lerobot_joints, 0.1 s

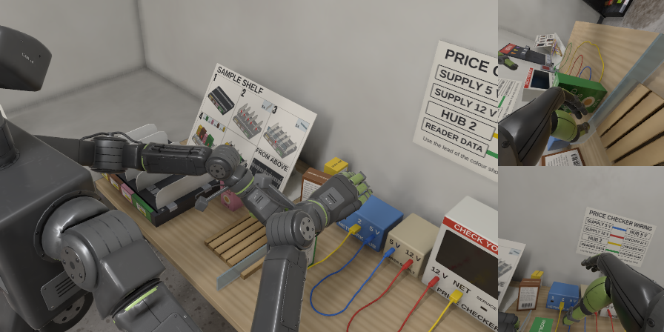R joints -13 61 23 130 -146 47 -119, 482 -369 262, 64 26 -73, 76 -35 54, 96, tips 15 -12 123, 21 106 124, 4 106 125, -13 107 122, -28 104 102. L joints 60 -8 -71 70 55 -54 -42, 479 -234 81, 44 -10 -89, 21 98 -1, 12, tips 15 -33 124, 23 -61 125, 6 -60 125, -10 -40 65, -21 -40 59. Torso joints 472. Base. Camera -190 -676 887, 63 49 -61, 62 -79 0
{"right_j1.pos": -13.1, "right_j2.pos": 60.7, "right_j3.pos": 23.0, "right_j4.pos": 130.0, "right_j5.pos": -145.6, "right_j6.pos": 46.5, "right_j7.pos": -118.9, "right_grip.pos": 100, "right_thumb_x.pos": 15.0, "right_thumb_y.pos": -12.0, "right_thumb_z.pos": 123.1, "right_index_x.pos": 21.1, "right_index_y.pos": 105.7, "right_index_z.pos": 124.2, "right_middle_x.pos": 4.0, "right_middle_y.pos": 106.2, "right_middle_z.pos": 125.3, "right_ring_x.pos": -12.5, "right_ring_y.pos": 106.7, "right_ring_z.pos": 121.6, "right_little_x.pos": -28.2, "right_little_y.pos": 104.4, "right_little_z.pos": 102.2, "left_j1.pos": 59.7, "left_j2.pos": -8.2, "left_j3.pos": -70.8, "left_j4.pos": 69.8, "left_j5.pos": 55.1, "left_j6.pos": -54.1, "left_j7.pos": -42.1, "left_grip.pos": 13, "left_thumb_x.pos": 15.1, "left_thumb_y.pos": -33.0, "left_thumb_z.pos": 124.3, "left_index_x.pos": 23.5, "left_index_y.pos": -60.6, "left_index_z.pos": 125.3, "left_middle_x.pos": 6.4, "left_middle_y.pos": -59.8, "left_middle_z.pos": 125.1, "left_ring_x.pos": -9.5, "left_ring_y.pos": -40.0, "left_ring_z.pos": 65.4, "left_little_x.pos": -21.4, "left_little_y.pos": -39.5, "left_little_z.pos": 59.1, "t1.pos": 471.7, "forward.pos": 0.0, "left.pos": 0.0, "turn_left.pos": 0.0}

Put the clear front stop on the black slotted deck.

{"right_j1.pos": -13.1, "right_j2.pos": 60.7, "right_j3.pos": 23.0, "right_j4.pos": 129.9, "right_j5.pos": -145.5, "right_j6.pos": 46.5, "right_j7.pos": -118.9, "right_grip.pos": 100, "right_thumb_x.pos": 14.9, "right_thumb_y.pos": -11.9, "right_thumb_z.pos": 123.1, "right_index_x.pos": 21.1, "right_index_y.pos": 105.6, "right_index_z.pos": 124.3, "right_middle_x.pos": 3.9, "right_middle_y.pos": 106.2, "right_middle_z.pos": 125.3, "right_ring_x.pos": -12.6, "right_ring_y.pos": 106.7, "right_ring_z.pos": 121.6, "right_little_x.pos": -28.2, "right_little_y.pos": 104.3, "right_little_z.pos": 102.2, "left_j1.pos": 59.7, "left_j2.pos": -8.2, "left_j3.pos": -70.8, "left_j4.pos": 69.8, "left_j5.pos": 55.1, "left_j6.pos": -54.0, "left_j7.pos": -42.1, "left_grip.pos": 13, "left_thumb_x.pos": 15.2, "left_thumb_y.pos": -32.7, "left_thumb_z.pos": 124.3, "left_index_x.pos": 23.6, "left_index_y.pos": -61.3, "left_index_z.pos": 125.5, "left_middle_x.pos": 6.4, "left_middle_y.pos": -60.1, "left_middle_z.pos": 125.2, "left_ring_x.pos": -9.5, "left_ring_y.pos": -40.0, "left_ring_z.pos": 65.6, "left_little_x.pos": -21.3, "left_little_y.pos": -39.5, "left_little_z.pos": 59.1, "t1.pos": 471.7, "forward.pos": 0.1, "left.pos": 0.0, "turn_left.pos": 0.0}
